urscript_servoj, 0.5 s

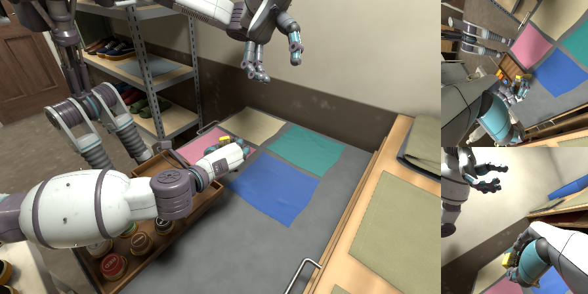R joints 42 40 -49 99 119 -40 -14, 564 22 196, -42 80 -42, 82 53 21, 29, tips 21 32 153, 30 81 154, 6 82 154. L joints 74 38 -43 108 91 -95 -137, 671 70 434, 54 -57 -61, 78 9 61, 59, tips 22 -18 153, 30 -97 154, 5 -98 155. Torso joints 527. Base. Camera 804 -412 606, -39 66 -64, 87 50 -2
servoj([0.7287, 0.6991, -0.8507, 1.7259, 2.0723, -0.6910, -0.2425]) # right
rq_move(193) # right
set_thumb([0.021, 0.032, 0.153]) # right
set_index([0.030, 0.081, 0.154]) # right
set_middle([0.006, 0.082, 0.154]) # right
servoj([1.2877, 0.6601, -0.7525, 1.8861, 1.5799, -1.6636, -2.3948]) # left
rq_move(129) # left
set_thumb([0.022, -0.018, 0.153]) # left
set_index([0.030, -0.097, 0.154]) # left
set_middle([0.005, -0.098, 0.155]) # left
set_torso([0.527])
set_base([0.000, 0.000, 0.0000])

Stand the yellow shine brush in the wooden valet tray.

servoj([0.5598, 0.7955, -0.6773, 1.7337, 2.3315, -0.7191, -0.1704]) # right
rq_move(226) # right
set_thumb([0.023, 0.048, 0.149]) # right
set_index([0.030, 0.072, 0.152]) # right
set_middle([0.006, 0.077, 0.153]) # right
servoj([1.0875, 0.6160, -0.7139, 1.8607, 1.7258, -1.5392, -2.3761]) # left
set_middle([0.005, -0.097, 0.154]) # left
set_base([0.000, 0.000, -0.0003])
